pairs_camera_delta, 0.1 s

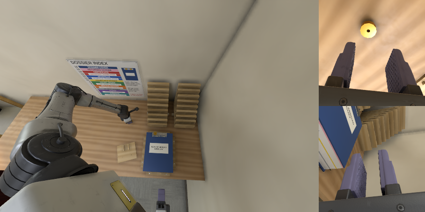R 12 506 627, 4 -84 55, 0 -55 -84, 20. L -262 120 919, 0 47 88, 43 80 -43, 44. Base. Head 42 62. Camera 950, 0 -47 -88

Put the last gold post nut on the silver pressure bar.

R: position x=+1 y=+0 z=+0 | L: position x=-6 y=+9 z=+24 rotation rx=+0.1 ry=-0.7 rz=-1.3 | base forward=+0 left=+0 turn_left=+0.0
